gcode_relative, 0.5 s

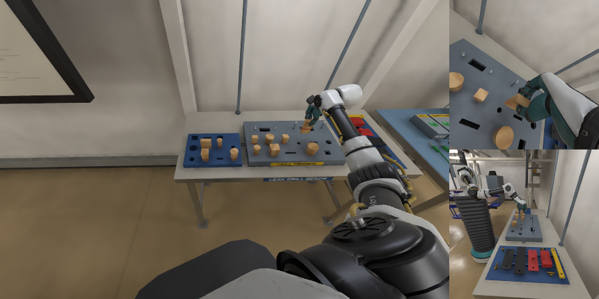R 480 -642 159, 0 1 -100, 91 -41 0, 13, tips 15 31 124, 23 60 125, 7 60 125, -10 42 56, -22 41 51. Base. Head -23 49. Camera 63 -38 672, 61 -25 -75, -39 -92 0

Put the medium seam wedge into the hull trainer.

G91 G1 X-0.2 Y0.4 Z0.4 A0.0 B0.0 C0.0 S0.0
M100 (base) -40.0 -60.4 1.9
